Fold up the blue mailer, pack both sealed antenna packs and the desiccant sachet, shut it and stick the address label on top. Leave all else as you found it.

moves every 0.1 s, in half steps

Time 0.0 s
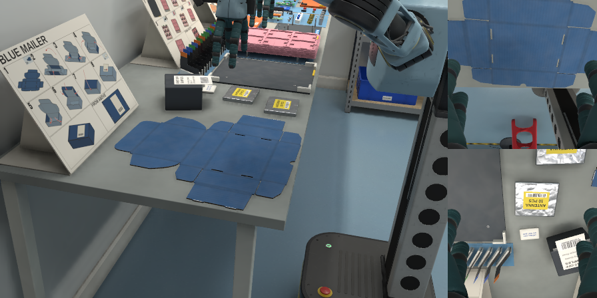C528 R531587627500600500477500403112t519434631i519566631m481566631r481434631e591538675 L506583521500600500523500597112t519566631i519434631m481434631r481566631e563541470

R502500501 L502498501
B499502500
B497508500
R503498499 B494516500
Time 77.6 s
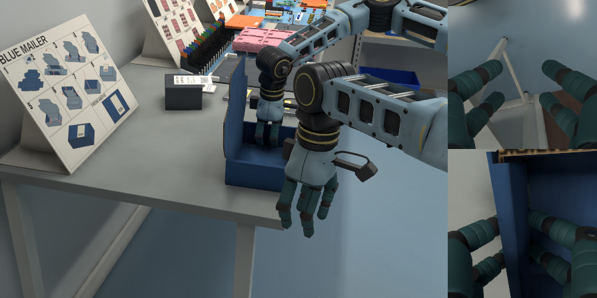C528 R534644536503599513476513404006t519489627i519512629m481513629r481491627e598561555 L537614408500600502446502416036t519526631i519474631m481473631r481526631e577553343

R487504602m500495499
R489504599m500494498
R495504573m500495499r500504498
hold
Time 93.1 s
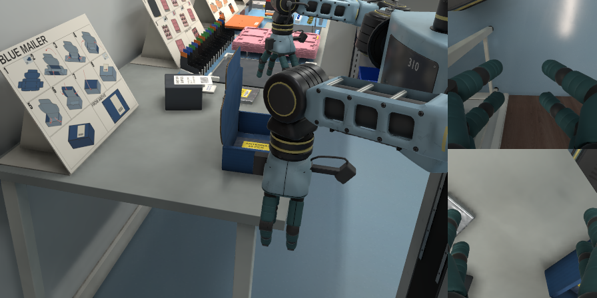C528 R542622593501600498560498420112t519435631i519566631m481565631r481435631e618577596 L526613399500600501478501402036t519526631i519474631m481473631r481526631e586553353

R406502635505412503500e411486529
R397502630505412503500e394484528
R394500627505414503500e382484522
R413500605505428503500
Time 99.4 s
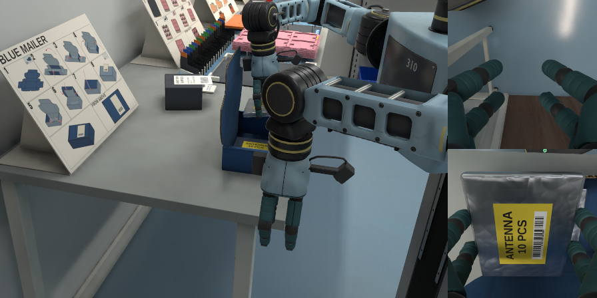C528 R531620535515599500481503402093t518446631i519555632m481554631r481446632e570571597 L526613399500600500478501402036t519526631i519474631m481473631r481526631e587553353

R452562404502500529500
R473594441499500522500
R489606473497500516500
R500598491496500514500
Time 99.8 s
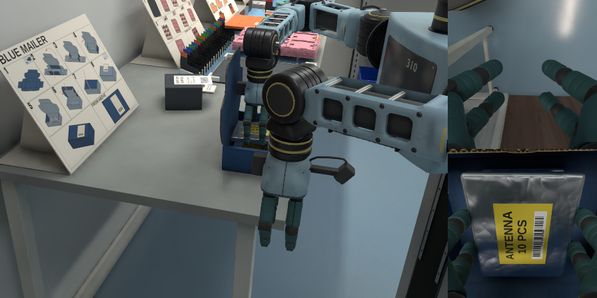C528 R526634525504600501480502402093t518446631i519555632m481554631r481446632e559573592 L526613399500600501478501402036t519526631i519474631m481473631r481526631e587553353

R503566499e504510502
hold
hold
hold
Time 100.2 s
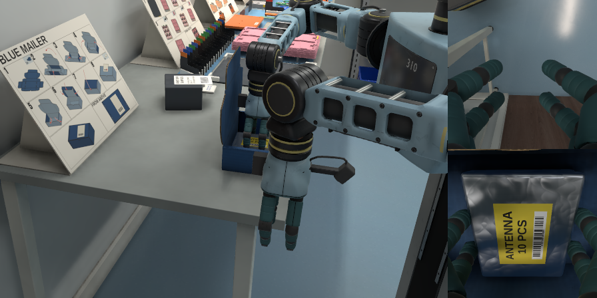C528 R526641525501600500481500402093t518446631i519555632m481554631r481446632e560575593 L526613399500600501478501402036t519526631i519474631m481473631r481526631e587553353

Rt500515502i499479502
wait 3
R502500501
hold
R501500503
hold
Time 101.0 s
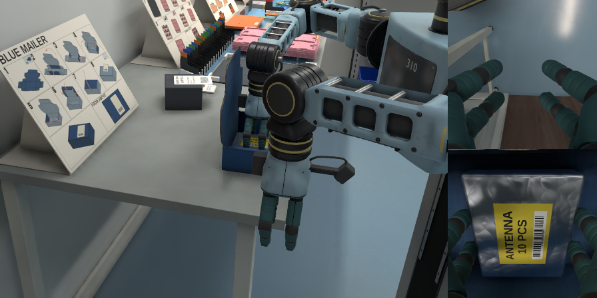C528 R526641525500600500481500402093t518446631i519555632m481554631r481446632e560575593 L526613399500600501478501402036t519526631i519474631m481473631r481526631e587553353

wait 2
Rt500511502i499484502m499483502r499515502
Rt500504501i500495501m500494501r500505501
Rt500499500i500501500m500501500r500499500
Rt500497500i500503500m500503500r500497500
Rt500495500i500505500m500505500r500495500
Rt500491500i500508500m500508500r500491500
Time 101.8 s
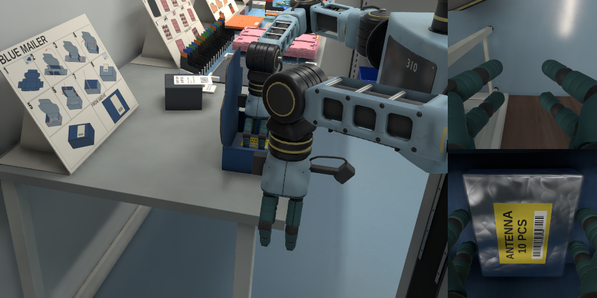C528 R526641525500600500481500402102t518442631i519559632m481559631r481441632e560575593 L526613399500600501478501402036t519526631i519474631m481473631r481526631e587553353

Rt500493500i500505500m500506500r500494500
hold
R503494499
R501462498501500498500
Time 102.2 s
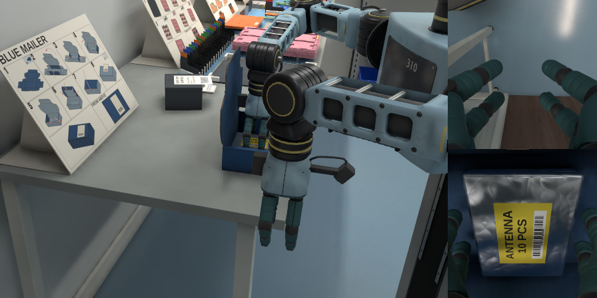C528 R526641525501600500481500402112t518436631i519564632m481564631r481436632e560575593 L526613399500600501478501402036t519526631i519474631m481473631r481526631e587553353

R500424500501500494500t500501500
R500394500502500492500
R506388507501500489500t500505500i500495500m500494500r500504500
R528412544500500480500t500511500i500489500m500488500r500510500
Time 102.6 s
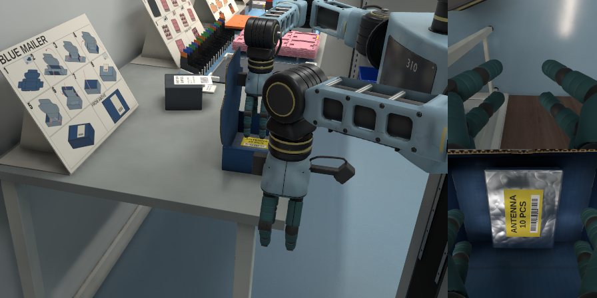C528 R526627525504600500481501402109t518438632i519563632m481563631r481437632e560571593 L526613399500600501478501402036t519526631i519474631m481473631r481526631e587553353

R554442587496500471500t500511499r500510499
R574468625491498467500t500510499i500490499m500489499r500509499
R581482642484492473500t500511499i500490499m500489499r500509499
R575492650481478489500t500512500i500490500m500489500r500511500
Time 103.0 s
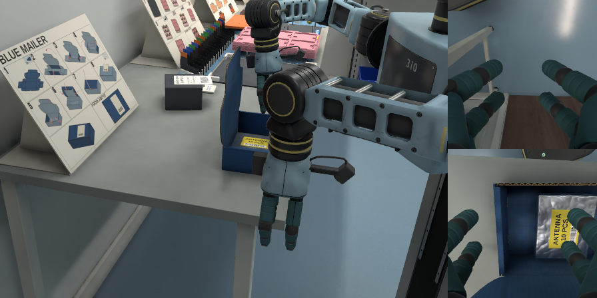C528 R537619545520598494483498401079t518453631i519549631m481547631r481450631e578571600 L526613400500600501478501402036t519526631i519474631m481473631r481526631e587553353

R562500655480462504500t500506500i500489500m500495500r500511500e684520509
R551506659488446521500t500505500i500495500m500494500r500505500e676524488
R541512661497436530500t500503500i500496500m500495500r500504500e665528474
R532516661509430533500t500502500i500499500m500498500r500501500e636524465
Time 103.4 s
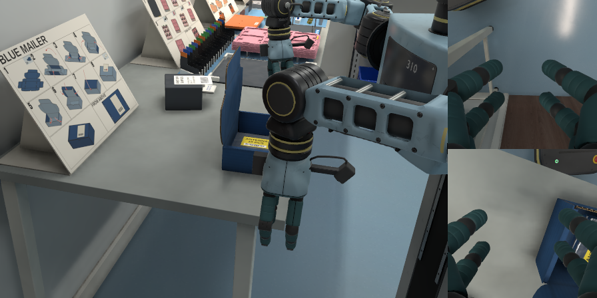C528 R544620570511599491513490401065t518460631i519541631m481541631r481458631e607575600 L526613399500600501478501402036t519526631i519474631m481473631r481526631e587554353

R518518659516426532500t500505500i500492500m500493500r500508500e600514465
R477512646516424523500t500501500i500498500m500499500r500503500e532504489
R435506633510424511500t500504500i500495500m500494500r500505500e463496513
R397502620506426505500t500498500i500501500m500501500r500499500e409486530
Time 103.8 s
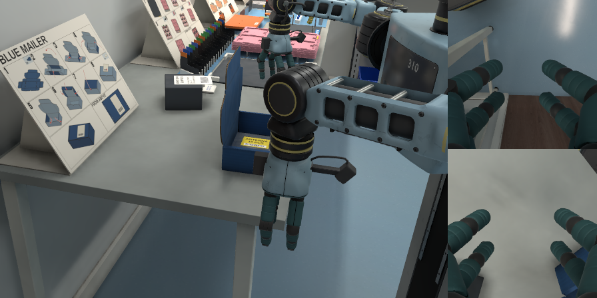C528 R542622591500600498549498413059t518463631i519538631m481538631r481462631e617577597 L526613399500600501478501402036t519526631i519474631m481473631r481526631e587554353

R379502611504426502500r500499500e382482530
R373502606504428502500e370484523
R372498603505428503500
R373498601505428504500
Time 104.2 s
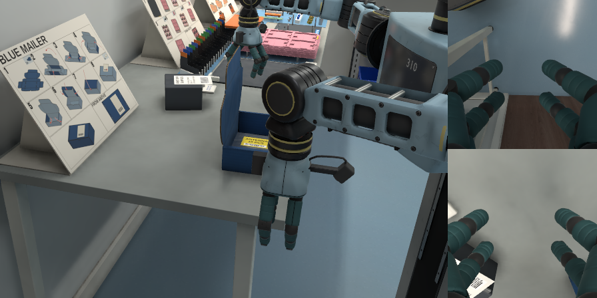C528 R518622611501600498582498443061t518461631i519538631m481538631r481461631e596574601 L526613400500600501478501402036t519526631i519474631m481473631r481526631e587553353

R373498601505428504500
R377500597503432504500
R381500592505434503500
R412498569505450503500
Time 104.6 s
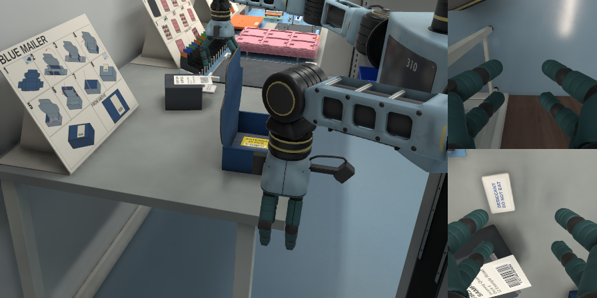C528 R498622627501600497598498479061t518461631i519538631m481539631r481461631e570571597 L526613400500600500478500402036t519526631i519474631m481473631r481526631e587553353

R448498540
hold
hold
hold
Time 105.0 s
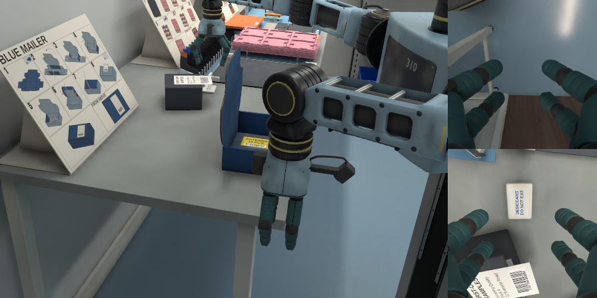C528 R494622630501600499599499487061t518461631i519538631m481539631r481461631e560570593 L526613400500600501478501402036t519526631i519474631m481473631r481526631e587553353

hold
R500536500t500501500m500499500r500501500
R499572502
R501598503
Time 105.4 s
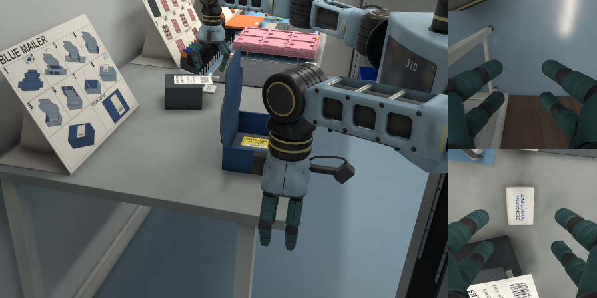C528 R493629631501600500599499487061t518461631i519538631m481538631r481461631e560572593 L526613399500600501478501402036t519526631i519474631m481473631r481526631e587553353

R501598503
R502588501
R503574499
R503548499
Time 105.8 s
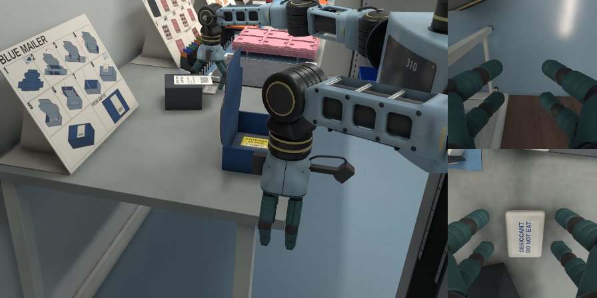C528 R493642631501600500599499487061t518462631i519538631m481538631r481462631e558576591 L526613400500600501478501402036t519526631i519474631m481473631r481526631e587553353

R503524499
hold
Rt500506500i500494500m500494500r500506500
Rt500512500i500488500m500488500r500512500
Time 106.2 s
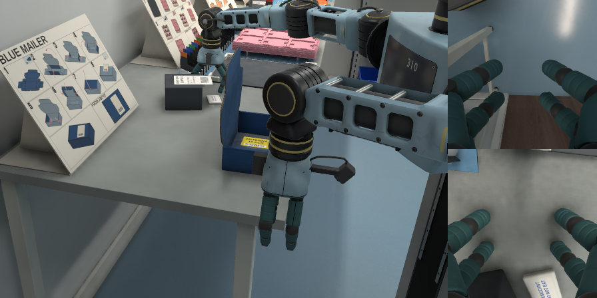C528 R493645631500600500599500487057t518464631i519538631m481536631r481462631e557578591 L526613399500600501478501402036t519526631i519474631m481473631r481526631e587553353

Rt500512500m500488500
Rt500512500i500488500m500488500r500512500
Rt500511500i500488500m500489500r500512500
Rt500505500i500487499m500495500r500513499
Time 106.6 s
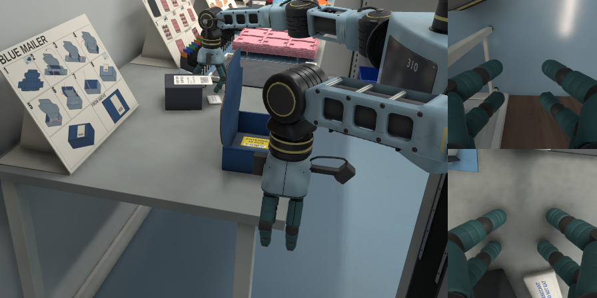C528 R493645631500600500599500487034t518479631i519529632m481522631r481471632e557578591 L526613399500600501478501402036t519526631i519474631m481473631r481526631e587553353

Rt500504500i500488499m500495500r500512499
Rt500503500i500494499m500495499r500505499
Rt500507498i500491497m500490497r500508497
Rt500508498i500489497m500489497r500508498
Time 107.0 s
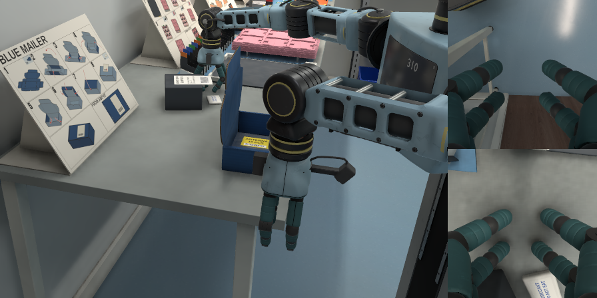C528 R494645631501600500599499487023t518485630i519523631m481515630r481480630e557578591 L526613399500600501478501402036t519526631i519474631m481473631r481526631e587553353

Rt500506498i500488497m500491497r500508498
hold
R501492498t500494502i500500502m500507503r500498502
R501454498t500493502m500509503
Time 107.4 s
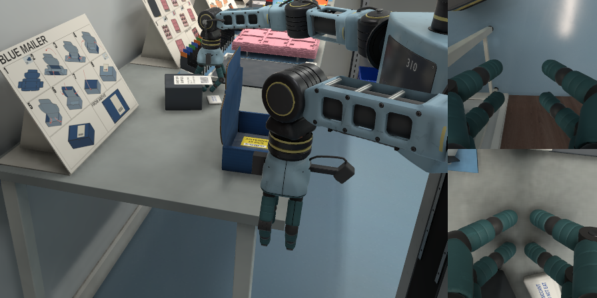C528 R493645631500600500599500487011t518488629i519515629m481510628r481485629e557578591 L526613400500600501478501402036t519526631i519474631m481473631r481526631e587553353

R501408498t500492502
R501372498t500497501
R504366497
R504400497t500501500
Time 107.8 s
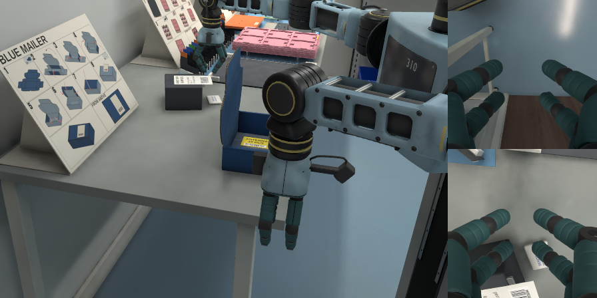C528 R493629631500600500599500487021t518481631i519518631m481518631r481482631e559572593 L526613400500600500478501402036t519526631i519474631m481473631r481526631e587553353

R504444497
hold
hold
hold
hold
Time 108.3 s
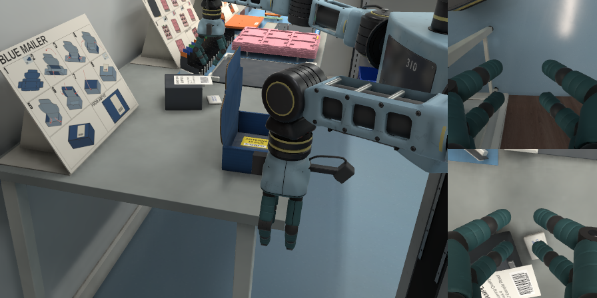C528 R493622631500600500599500487020t518482631i519518631m481518631r481482631e559571592 L526613400500600501478501402036t519526631i519474631m481473631r481526631e587553353

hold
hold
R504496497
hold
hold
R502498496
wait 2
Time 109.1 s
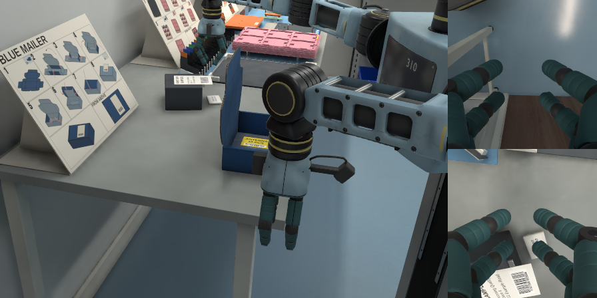C528 R493622631500600500599500487020t518482631i519518631m481518631r481482631e559571593 L526613400500600501478501402036t519526631i519474631m481473631r481526631e587553353

R516500481500528500500t500488500i500512500m500512500r500488500
R528500464500558500500t500476500i500524500m500524500r500476500
R541502451500582500500t500472500i500528500m500529500r500471500
R545502446499590502500
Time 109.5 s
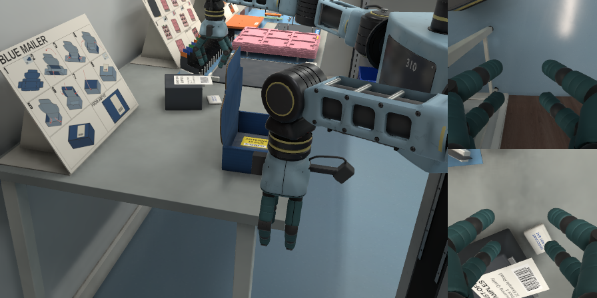C528 R495622628500600500595500469049t518467632i519532632m481531631r481469632e566571596 L526613400500600501478501402036t519526631i519474631m481473631r481526631e587553353

R545504446499592502500i500512499
R543504445497592501500
R543502445498592499500m500502500
R542502444498592499500
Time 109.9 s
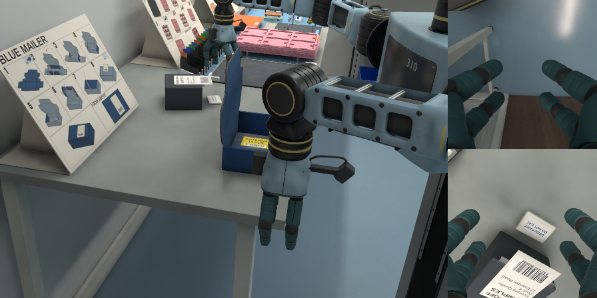C528 R503623618499600501563501422079t518452631i519548631m481548631r481452631e578572600 L526613400500600501478501402036t519526631i519474631m481473631r481526631e587553353

R544502443498592499500
R541504446497588501500e544508505 Le500498500
R531502462497564501500
hold
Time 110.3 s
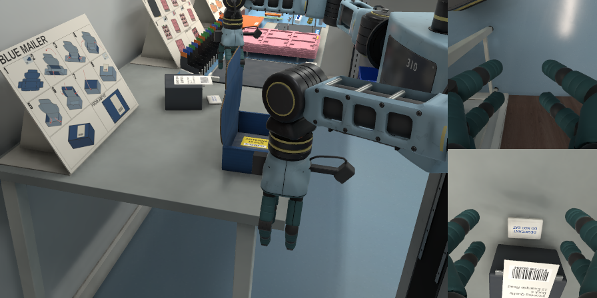C528 R509624610499600501519501402080t518452631i519548631m481548631r481452631e586572601 L526613400500600501478501402036t519526631i519474631m481473631r481526631e587553353

hold
hold
hold
hold
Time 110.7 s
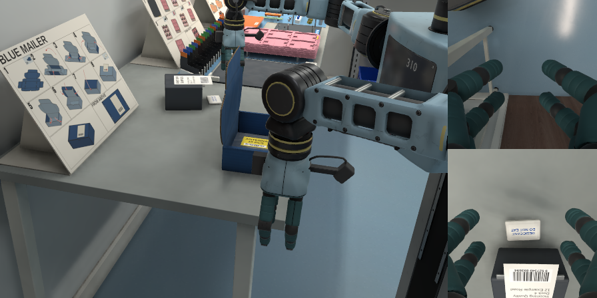C528 R510624609500600500514500401080t518452631i519548631m481548631r481452631e586573601 L526613400500600501478501402036t519526631i519474631m481473631r481526631e587553353

R488534497500498500500
R475566497500496500500
R469590496
R470588497500496500500
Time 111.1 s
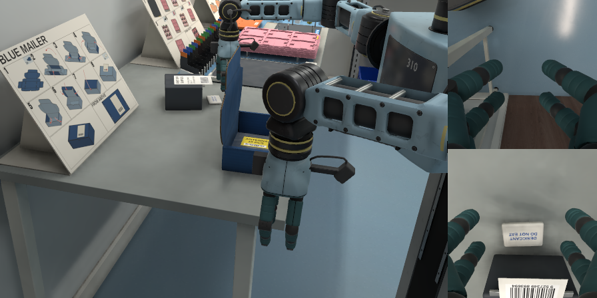C528 R506634609500600500516500401080t518452631i519548631m481548631r481452631e583573600 L526613400500600501478501402036t519526631i519474631m481473631r481526631e587553353

R479580497
R486568496
R495546497
hold
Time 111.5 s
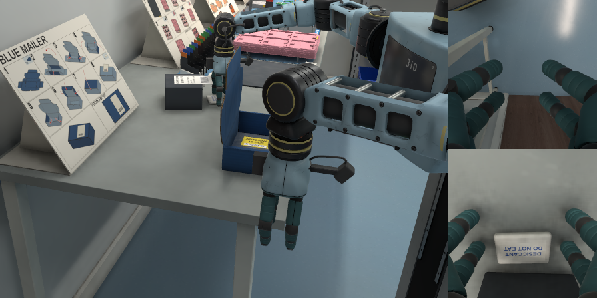C528 R504645609501600500516500401080t518452631i519548631m481548631r481452631e578574600 L526613400500600501478501402036t519526631i519474631m481473631r481526631e587553353

hold
R501500498t500506500i500494500m500494500r500505500
Rt500512500i500488500m500488500r500511500
Rt500512500i500488500m500488500r500511500
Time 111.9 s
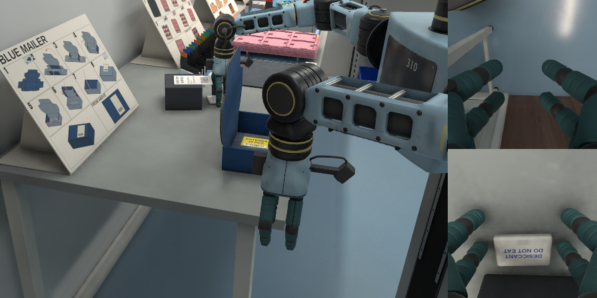C528 R504645608500600500516500401071t518457631i519544631m481544631r481455631e578574600 L526613400500600501478501402036t519526631i519474631m481473631r481526631e587553353

Rt500512500i500488500m500488500r500512500
Rt500505500i500495500m500495500r500510500
Rt500505500i500495500m500500499r500500499
Rt500501500i500498500m500497500r500502500
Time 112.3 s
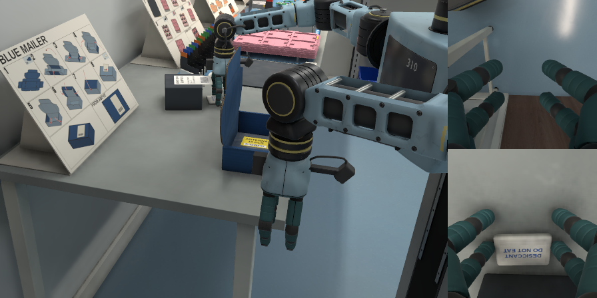C528 R503645608500600500516500401053t518467631i519535631m481538631r481463631e578574600 L526613399500600501478501402036t519526631i519474631m481473631r481526631e587553353

Rt500505499i500492499m500491499r500508499
Rt500506499i500489499m500488499r500511499
Rt500506499
Ri500494499
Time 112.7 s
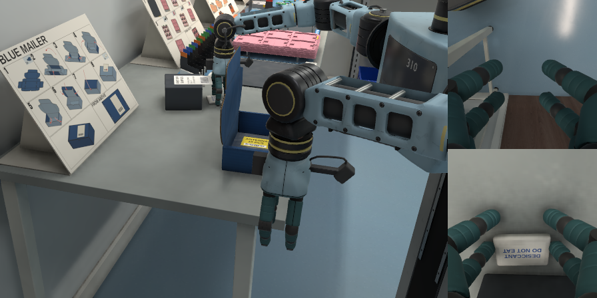C528 R503645608500600500516500401037t518473630i519526630m481536631r481463631e578574600 L526613399500600501478501402036t519526631i519474631m481473631r481526631e587553353

Rt500497501i500504501m500495500r500506500
Rm500494500r500507500
Rm500493500r500508500
Ri500504500m500492500r500509500
Rt500504500i500497500m500498500r500502500
Rt500504499i500494499m500494499r500506499
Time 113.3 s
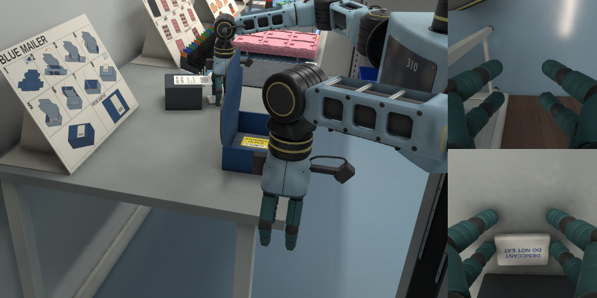C528 R503645608500600500516500401043t518470631i519530631m481536631r481464632e578574600 L526613399500600501478501402036t519526631i519474631m481473631r481526631e587553353

Rt500507498i500488498m500489498r500511498
Rr500512498
hold
R503498499
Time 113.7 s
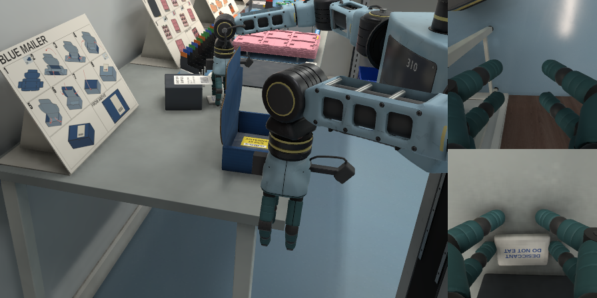C528 R503645608500600500516500401026t519477629i519519629m481535631r481465631e578574600 L526613399500600501478501402036t519526631i519474631m481473631r481526631e587553353

hold
hold
hold
hold
hold
Rr500510499
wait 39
R508496502
R516494503
R529490505
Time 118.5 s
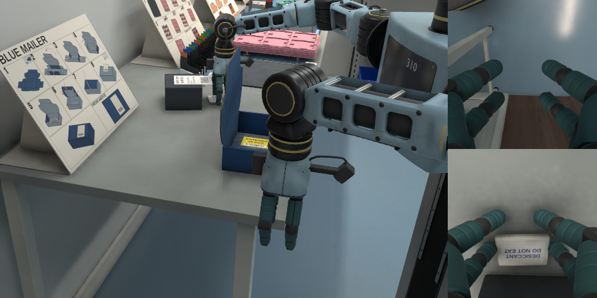C528 R504645609500600500516500401025t519477629i519518629m481535631r481465631e579574600 L526613400500600501478501402036t519526631i519474631m481473631r481526631e587553353

R537486506
R541480506
R544474505
R542462504
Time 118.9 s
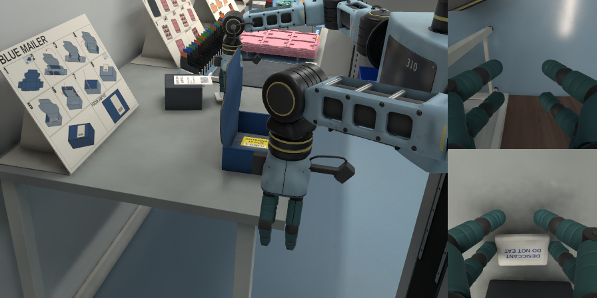C528 R510642610500600500516500401025t519477629i519518629m481535631r481465631e585573601 L526613400500600501478501402036t519526631i519474631m481473631r481526631e587553353

R539452505
R538438504
R533430505
R523444502
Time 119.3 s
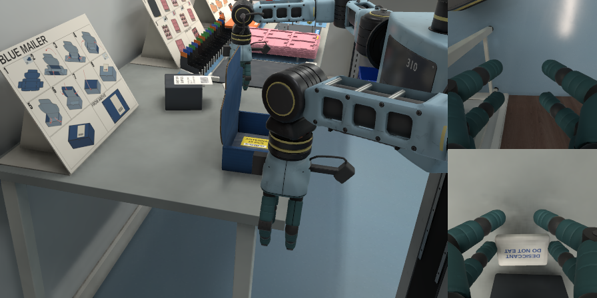C528 R516633611499600500516500401025t519477629i519518629m481535631r481465631e593572601 L526613400500600501478501402036t519526631i519474631m481473631r481526631e587553353

hold
hold
hold
hold
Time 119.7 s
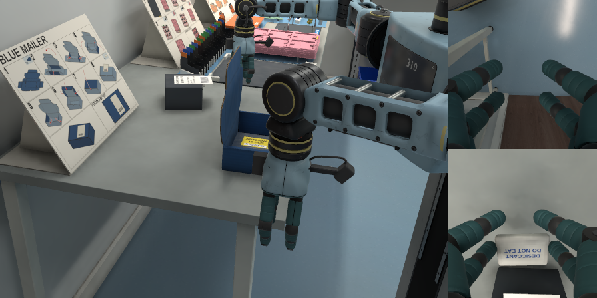C528 R518629611500600500516500401025t519477629i519518629m481535631r481465631e594572601 L526613400500600501478501402036t519526631i519474631m481473631r481526631e587553353

hold
hold
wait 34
R530486465500508500500
R557476432500516500500e558504494
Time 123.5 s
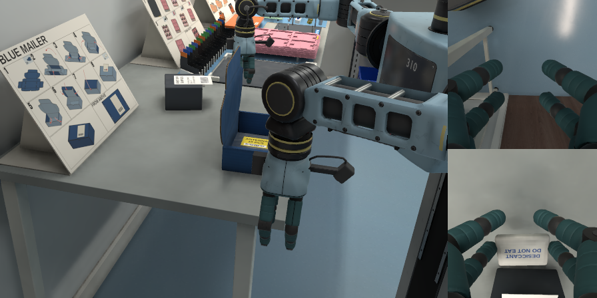C528 R519629609500600500514500401025t519477629i519518629m481535631r481465631e594572601 L526613400500600500478501402036t519526631i519474631m481473631r481526631e587553353

R579466402500524500500e579508491
R586464392500526500500e578510488
R582464386498526499500e570506487
R571470381498526499500e552506487
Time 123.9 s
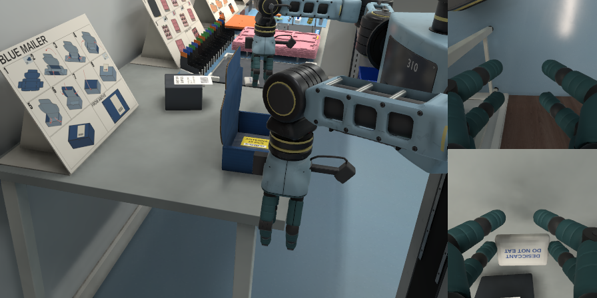C528 R533623592499600501500501400025t519477629i519518629m481535631r481465631e608573600 L526613399500600501478501402036t519526631i519474631m481473631r481526631e587553353

R549476373495522496500
R527484367494520490500
R509486363489518481500
R499486360488516474500
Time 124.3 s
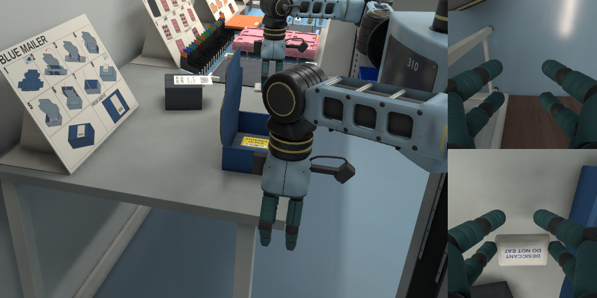C528 R537620573503600499490499401025t519477629i519518629m481535631r481465631e607573600 L526613399500600501478501402036t519526631i519474631m481473631r481526631e586553353

R496486359490514473500
R492490357498512477500
R486492356503510484500
R479496357506506492500
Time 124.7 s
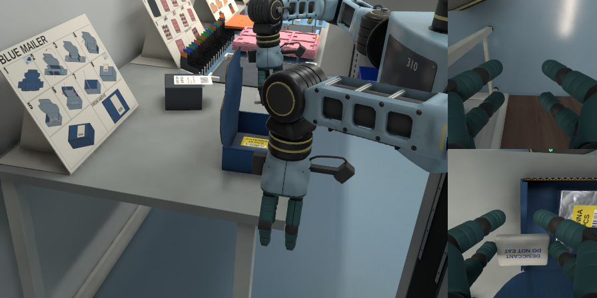C528 R536619547516599497481501402025t519477629i519518629m481535631r481465631e586571601 L526613400500600500478500402036t519526631i519474631m481473631r481526631e587553353

R474500357508502502500
R473512366507500508500e356496450 Le500502500
R480544393504498511500
R488580428500500513500
